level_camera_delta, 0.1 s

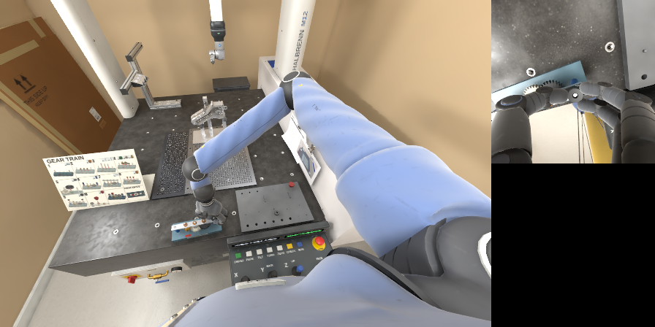R -158 807 347, 0 100 0, 98 0 -19, 15, tips 0 -19 157, 15 19 159, -15 17 159. Base. Camera 872, 0 75 66, 100 0 0

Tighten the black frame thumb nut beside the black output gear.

R501499501500522500485t500503499i500497500m500499501 B500500500
